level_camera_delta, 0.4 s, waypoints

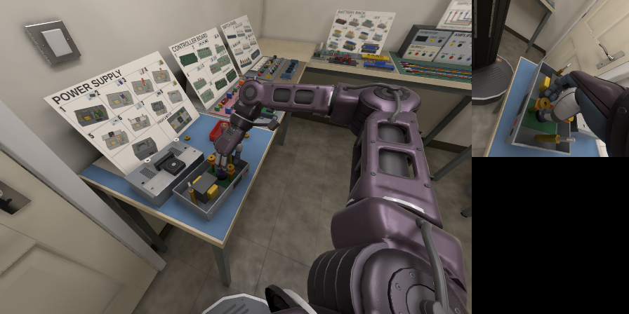R -17 392 349, 0 100 0, -73 0 -68, 25, tips 13 21 104, 20 59 106, 5 58 105, -8 33 55, -18 33 49. Base. Head -31 46. Camera 482, 0 72 70, 100 0 0

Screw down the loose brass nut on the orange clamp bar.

R499507500500444500501t500500500i501499500m500500500r500500498l500500500 B500500500
